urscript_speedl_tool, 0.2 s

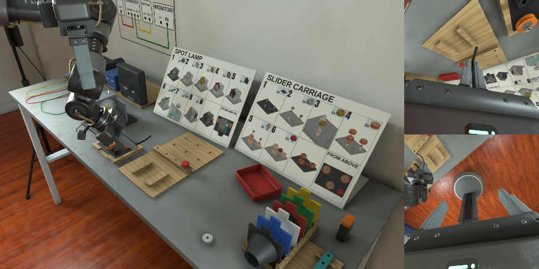R -209 203 519, 0 100 0, 40 0 -92, 110. L -224 575 810, 57 80 18, 0 -22 98, 4. Base. Camera 680, 0 55 83, 100 0 0

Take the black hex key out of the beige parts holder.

speedl(in_tool([0.000, 0.000, 0.000, 0.00, 0.00, 0.00]), a=5) # right
rq_move(0) # right
speedl(in_tool([0.020, 0.030, -0.014, 0.13, -0.14, -0.57]), a=5) # left
rq_move(255) # left
set_base([0.000, 0.000, 0.00])
